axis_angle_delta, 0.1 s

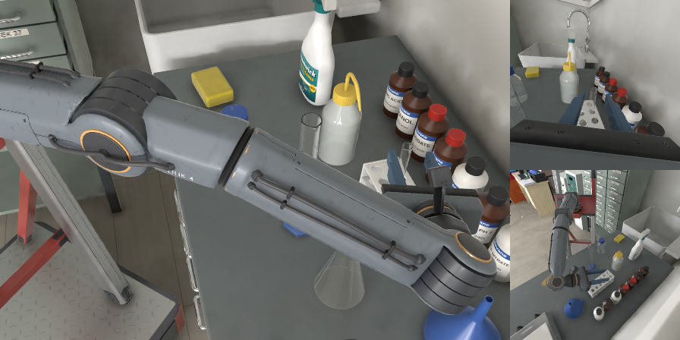R 762 367 144, -41 86 -32, 90 43 0, 48. Camera 840 -262 773, -34 57 -75, 86 51 0

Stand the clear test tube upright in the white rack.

position: 0.5 -1.1 3.5
